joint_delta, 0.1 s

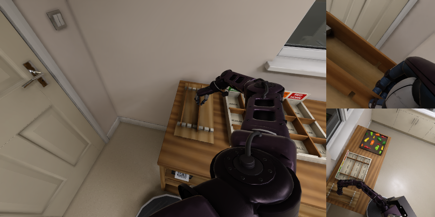R joints 58 74 -84 45 142 -67 -87, 412 -515 45, -8 9 -99, 75 66 0, 1, tips 14 33 104, 18 47 103, 4 47 105, -10 49 102, -23 53 92. Torso joints 685. Base. Head -34 49. Camera 115 -48 583, 54 -37 -75, -56 -83 0

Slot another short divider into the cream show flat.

R518513503519483490516499t502513495i499493497m500494497r500500500l500500500 B500500500
